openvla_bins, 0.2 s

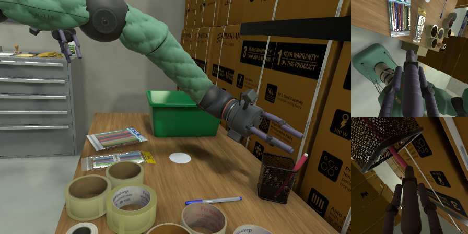R 260 61 520, 68 48 -56, 71 -22 67, 38. L -367 -218 815, 39 90 -19, 79 -44 -43, 34. Camera 361, 7 -94 -32

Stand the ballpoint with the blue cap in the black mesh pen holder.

111 129 125 155 161 132 96 128 128 128 128 128 128 84
